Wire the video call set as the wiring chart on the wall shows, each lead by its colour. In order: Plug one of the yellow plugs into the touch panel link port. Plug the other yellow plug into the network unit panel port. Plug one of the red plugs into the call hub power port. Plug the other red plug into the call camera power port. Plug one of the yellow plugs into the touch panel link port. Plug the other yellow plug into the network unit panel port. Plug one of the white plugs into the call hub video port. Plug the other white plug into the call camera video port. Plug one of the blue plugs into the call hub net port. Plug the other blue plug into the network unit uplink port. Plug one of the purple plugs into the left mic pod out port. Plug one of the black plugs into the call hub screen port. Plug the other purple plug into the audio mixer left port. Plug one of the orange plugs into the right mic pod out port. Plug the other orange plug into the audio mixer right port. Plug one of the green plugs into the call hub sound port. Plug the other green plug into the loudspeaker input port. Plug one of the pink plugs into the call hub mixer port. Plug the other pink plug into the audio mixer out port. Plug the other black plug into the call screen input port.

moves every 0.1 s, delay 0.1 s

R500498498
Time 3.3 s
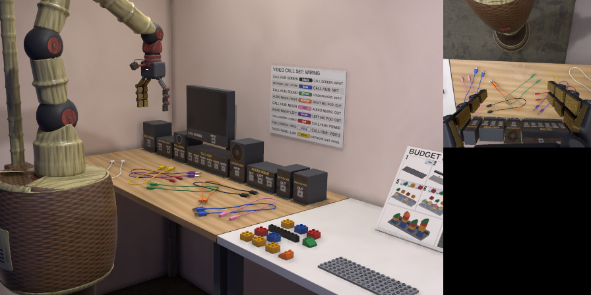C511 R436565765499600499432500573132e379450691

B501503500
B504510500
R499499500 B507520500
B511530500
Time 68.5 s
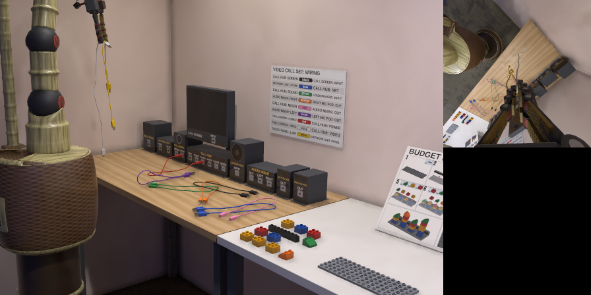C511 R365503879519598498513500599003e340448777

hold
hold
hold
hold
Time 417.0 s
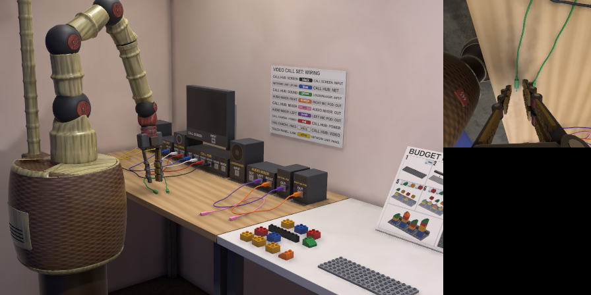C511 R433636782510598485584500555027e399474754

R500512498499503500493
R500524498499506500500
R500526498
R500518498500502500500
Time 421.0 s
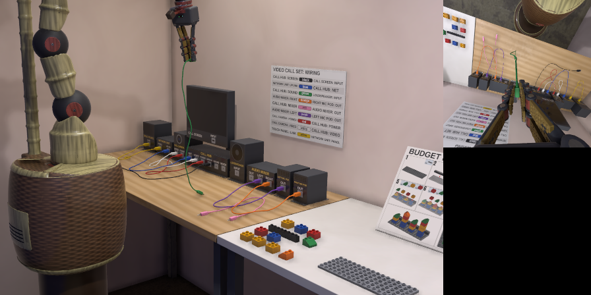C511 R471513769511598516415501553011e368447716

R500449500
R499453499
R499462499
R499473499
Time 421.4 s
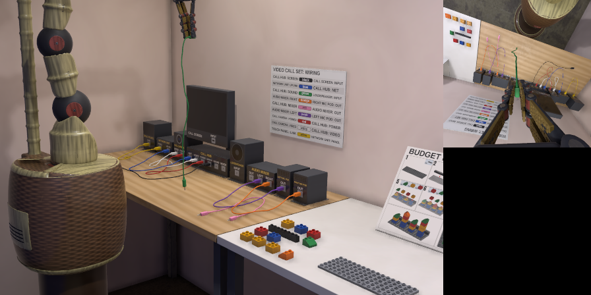C511 R471492769511598516415501553011e370445717

R500485499
R500494499
hold
hold
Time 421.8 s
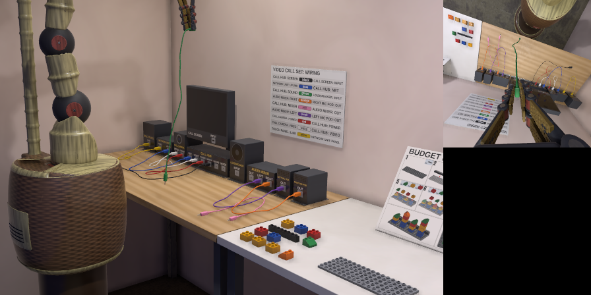C511 R471487769510598516415500553011e372445717

hold
hold
hold
R499498499
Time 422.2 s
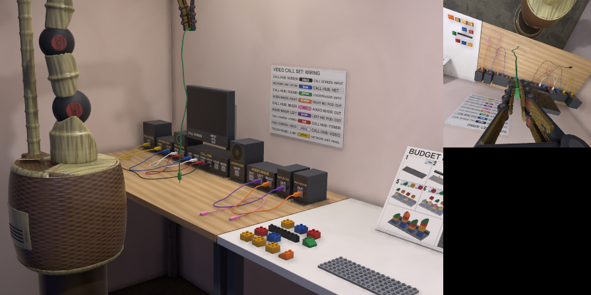C511 R471487769510598516415500553011e372445717

hold
hold
hold
hold
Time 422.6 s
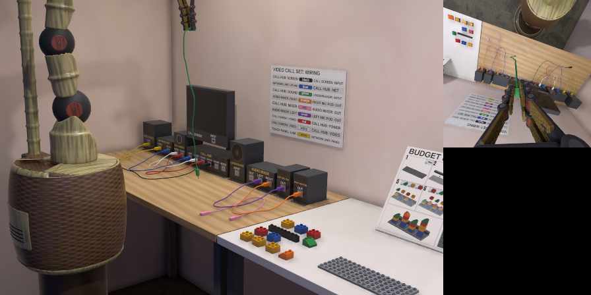C511 R471487769510598516415500553011e372445717

R498503496500497500500
R498506493500494500500
R498504489500490500500
R498500485500487500500
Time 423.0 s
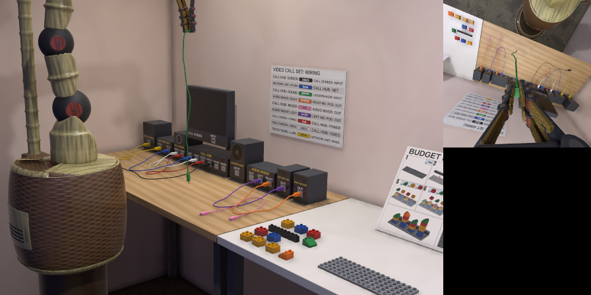C511 R471489768509598517412500547011e371445717

R498499484499487500500
R498499486499489500500
R498498491499493500500
R498498493500495500500
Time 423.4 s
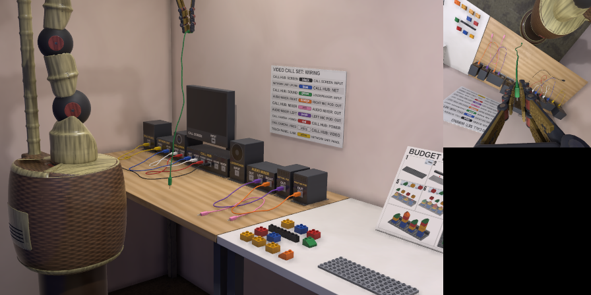C511 R470489762506598518405500530011e370445717

R497499491500493500500
R497501488500490500500
R497510484499487500500
R497521482499486500500
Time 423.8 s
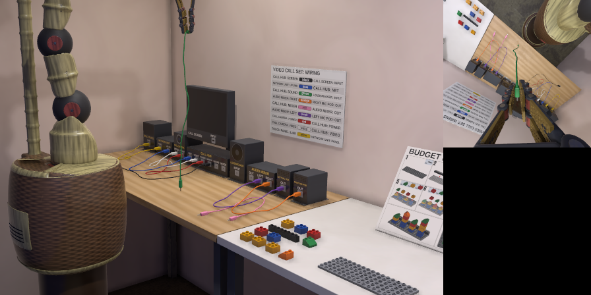C511 R469490758504598519402500518011e369445717

R497528485500489500500
R498530491500493500500
R499529505499498500500
R500528519499501500500
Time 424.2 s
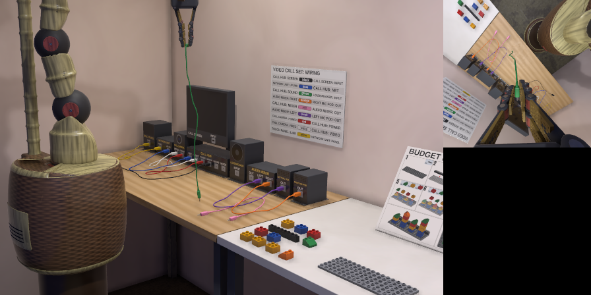C511 R469503753501598519400500504011e368446717

R501533530500503500500
R501539536501503499500
R501543538501503499500
R501544539501504499500
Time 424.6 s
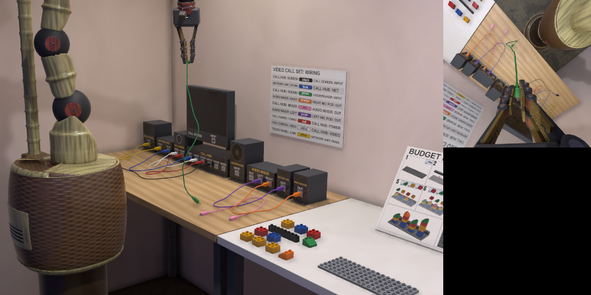C511 R469519767501598518400500507011e371447717

R501545540501505500500
R500546540502505500500
R501548539502506500500
R501550538501508499500
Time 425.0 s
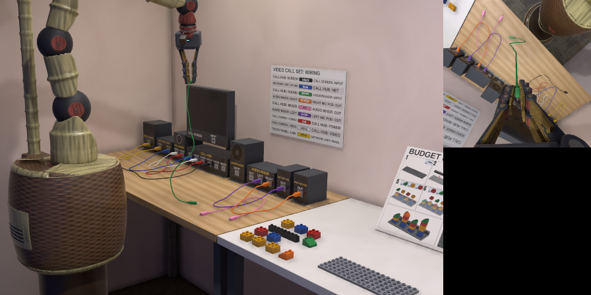C511 R470540785502598517401500514011e379448721

R501551537501510499500
R501552536502511499500
R501555535502513500500
R500556534502514500500
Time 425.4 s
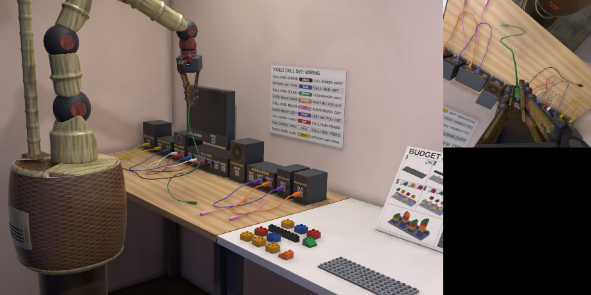C511 R470563802505598517404500529011e390451730

R501557534502516499500
R501558533501517499500
R501559532501517499500
R501559532502517499500
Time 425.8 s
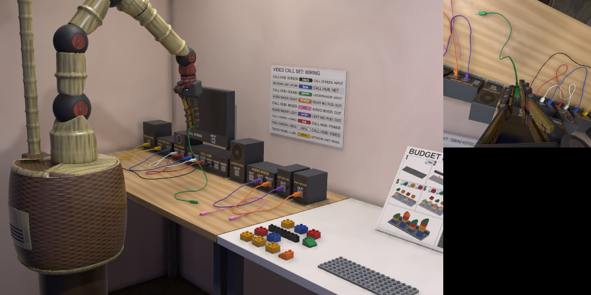C511 R471590817509599514414501551011e402458745

R501558532502517499500
R501558532502517500500
R502557531502516500500
R505555529501514499500
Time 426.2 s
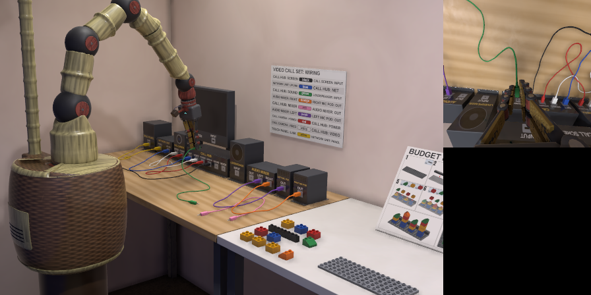C511 R471619833513598512431501573011e415476768

R511548524501509499500
R516539518
R518526513502502500500
R517514511
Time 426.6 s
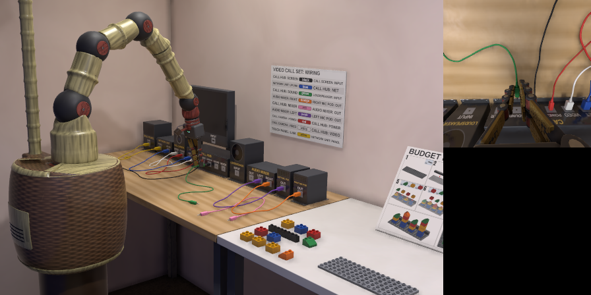C511 R476636841514598510437501578011e422487779

R515504509501500499500
R511499507
R507497504
R503498501
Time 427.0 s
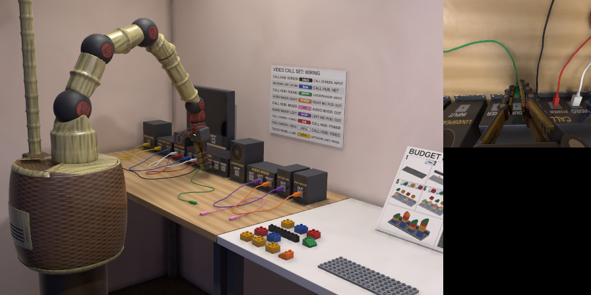C511 R481639846515598511438501578011e426493782

hold
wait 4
R501498499
hold
hold
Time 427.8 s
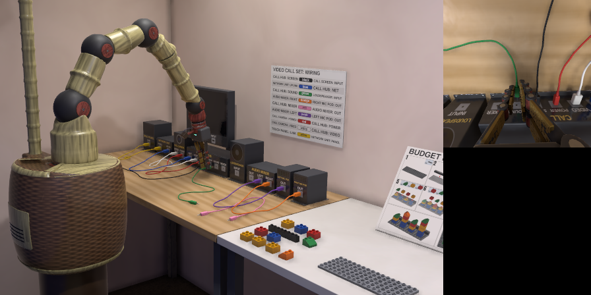C511 R482639846515598511438501578011e426494782

hold
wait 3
R506498501500500501500
R511497504
R512498505
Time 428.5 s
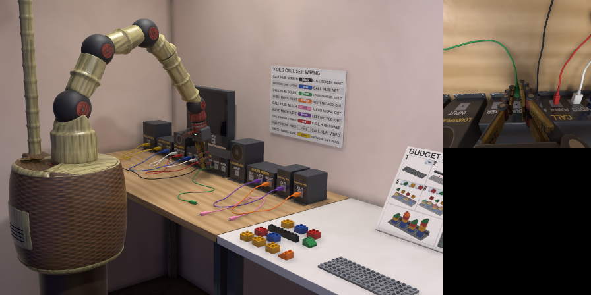C511 R483639847515598511438500578011e427494782

R509498504
R505498502501500500500
hold
hold
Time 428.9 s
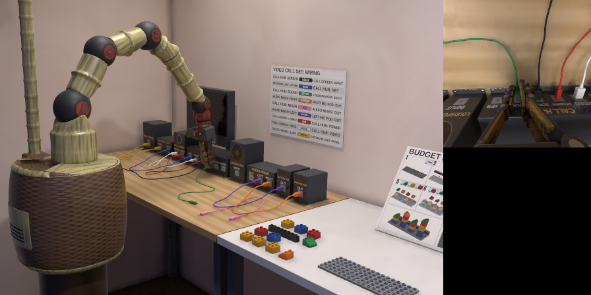C511 R486638848513599511438500578011e429496783

R504498502
R507498503
R507498504
R509499505
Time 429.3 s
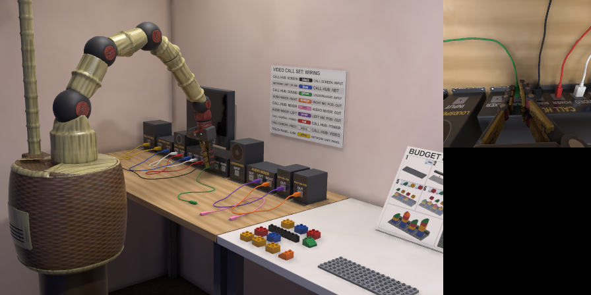C511 R487638849513599511438500578011e430497784

hold
hold
R501499499
R498498497
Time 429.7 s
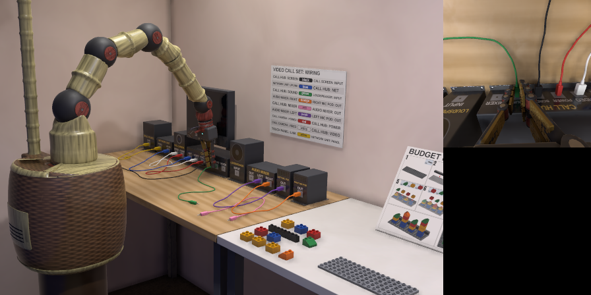C511 R488638850513599511438500578011e430498784

R498498496
R498498496
hold
hold
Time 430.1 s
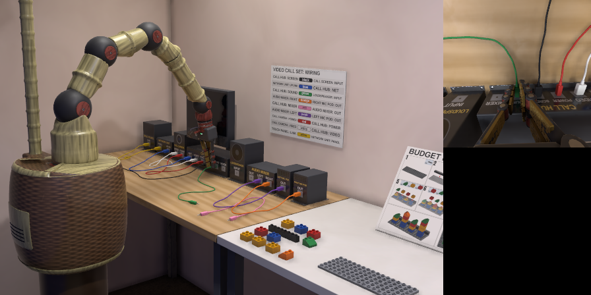C511 R488638850514598512438499578011e430497784

R499498497
R500498498500500500514
hold
hold
hold
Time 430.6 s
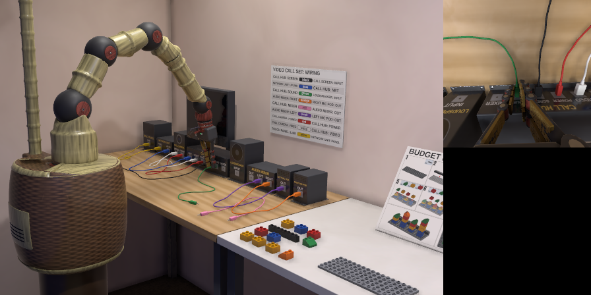C511 R488638850514598512437499578011e430497784

hold
hold
hold
hold
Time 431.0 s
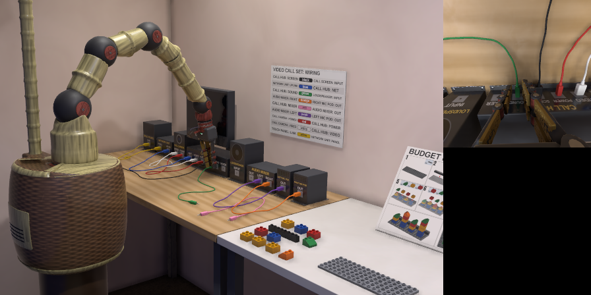C511 R488638850514598512438499578025e430497784

R499496499
R497485496
R494471492
R492459486500503500500
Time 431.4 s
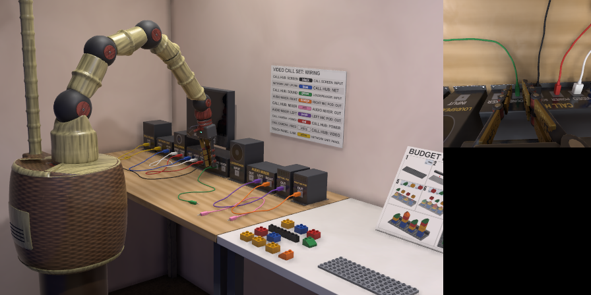C511 R487635849514598512438499578025e429495783

R492455478500507500500
R492461465500512501500
R492473452499517501500
R491486443499521501500
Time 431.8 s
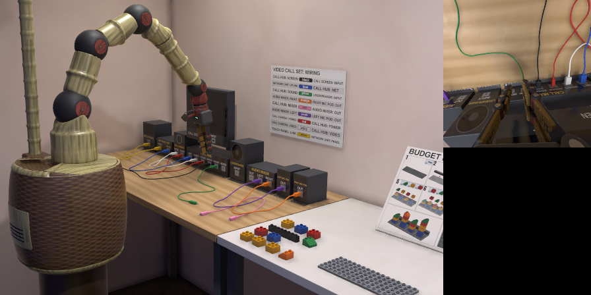C511 R484618837515598510449499586025e422481773

R491495440500524500500
R490500438500524500500
R490500438499524501500
R490499438499524501500
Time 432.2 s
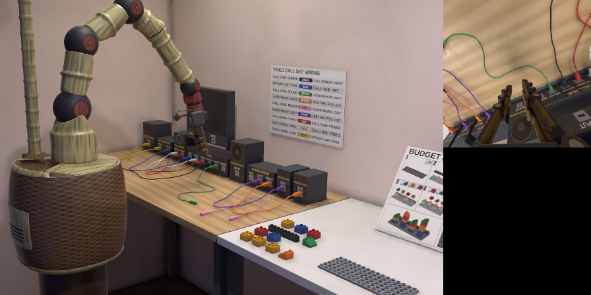C511 R480616811518598505481498598025e416472759

R491499438499524500500
R491499438499524500500
R490500438499524500500
R491500438499524500500
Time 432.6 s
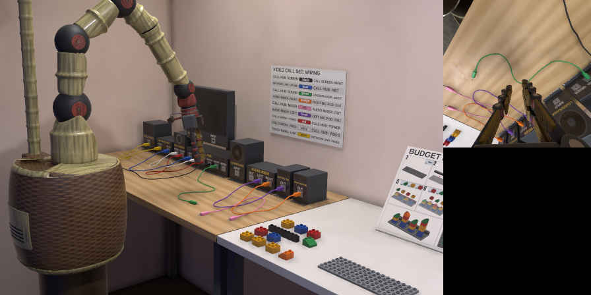C511 R476616785519598499516498599025e411467747

R491503438499523501500
R491513442499522501500
R492525448498520500503
R494534460498516500500
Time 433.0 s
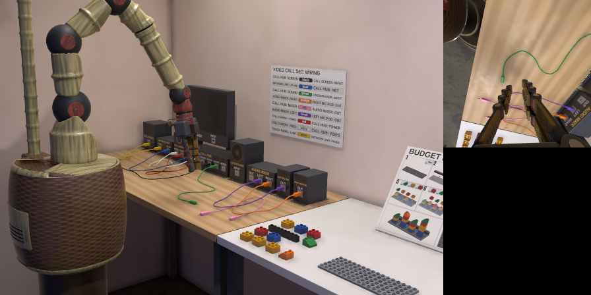C511 R473620759516598493548498588025e409465737

R496536471499512500500
R497529480499508500500
R497520487499505499503
R498510494
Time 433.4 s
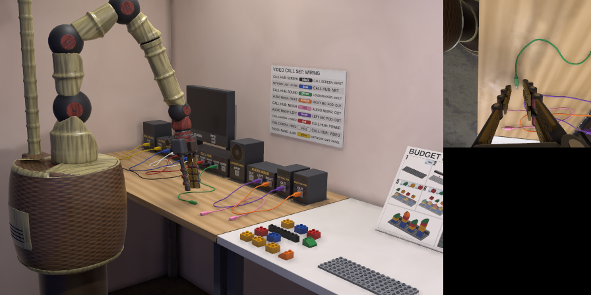C511 R471634748514598489562500579028e416473736

R498503498
R499500499
hold
hold
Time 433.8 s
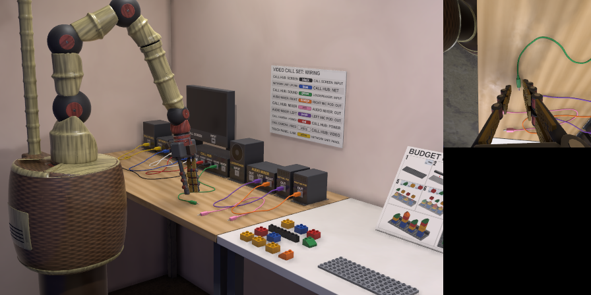C511 R471636747515598488562499578028e417475736

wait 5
R499499500
hold
hold
hold
R499511502500498501492
R499523504500497501500
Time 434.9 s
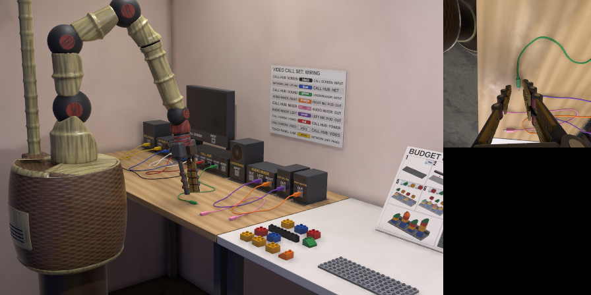C511 R471637747515598489562499578028e417475736

R499525503500498500500e516519509
R499517502
R498508500
R498501498500500500476
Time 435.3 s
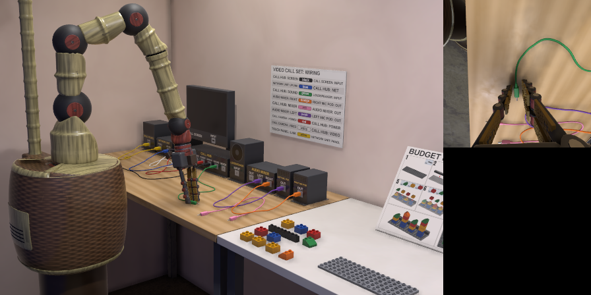C511 R471646749515598489560500580021e423482739

R497501498
hold
hold
hold
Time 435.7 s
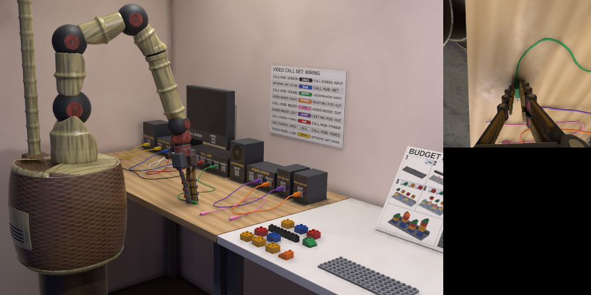C511 R471646749515598489560500580011e423482739

hold
R498498498
R498484499
R500467501500499500500
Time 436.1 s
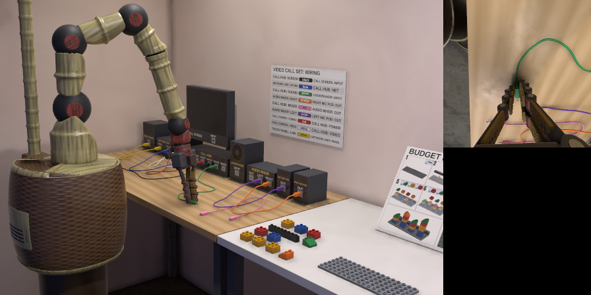C511 R471646748515598489560500580011e423482739

R501452509500494500500
R502445516499488500500
R503440524499484500500
R504438528500481501500
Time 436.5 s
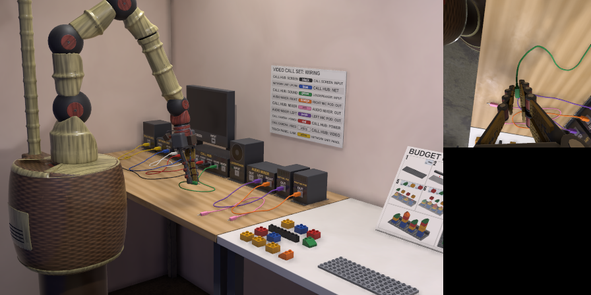C511 R472625753517598490550500587011e414469737

R504438529500480501500
R503439530500480501500
R499447535500480501500
R495457540501480501500
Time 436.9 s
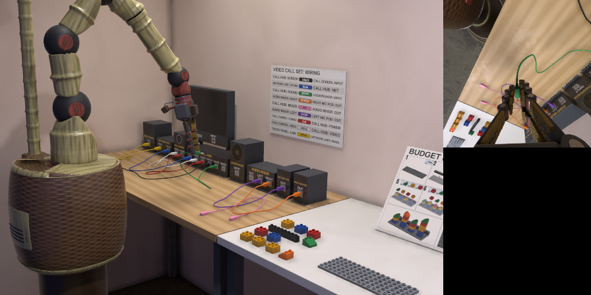C511 R473599767519598495522500598011e399457733

R492474539501483500500
R491486534501487500500
R492494528501490501500
R493498525501491501500
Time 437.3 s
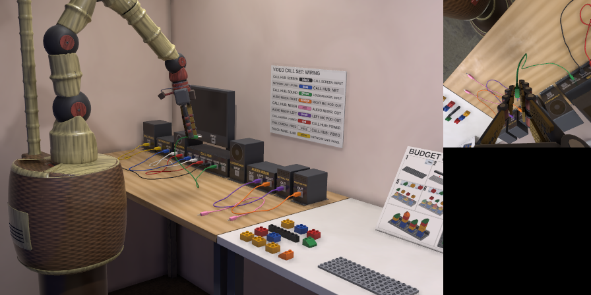C511 R469590783519598500499501600010e393454733

R496506528501489500500
R501514533501485500500
R515527531500481500500
R529540526501479500500
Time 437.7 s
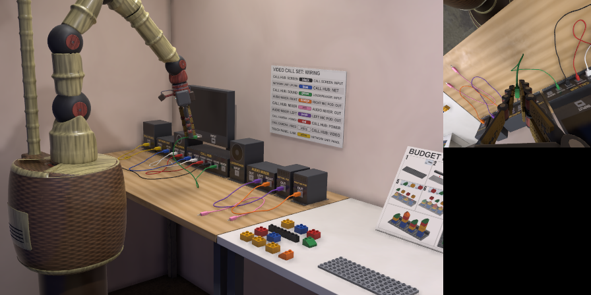C511 R469595796518598503480501598010e397456740

R538548519501479500500
R541550514501480499500
R540549512501481498500
R538548512502482498500
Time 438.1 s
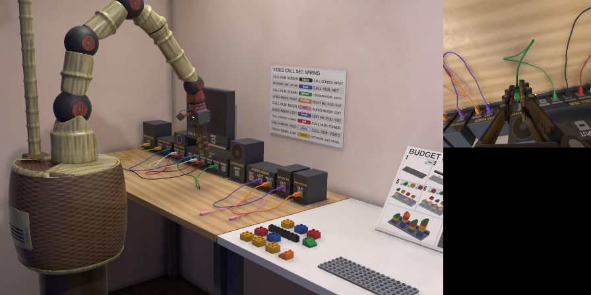C511 R485616805515599508451500587010e417468754

R533545513501488499500
R528540514501494499500
R522528513
R518516512
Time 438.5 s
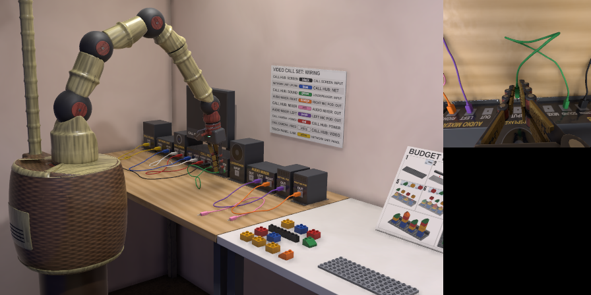C511 R499636812513598511438500579010e434485763

R514505510
R511500507
R507498504
R503499502
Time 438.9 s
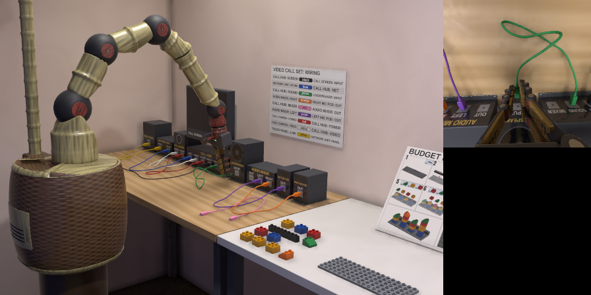C511 R504638816514598512438500579010e439491766

hold
hold
hold
hold
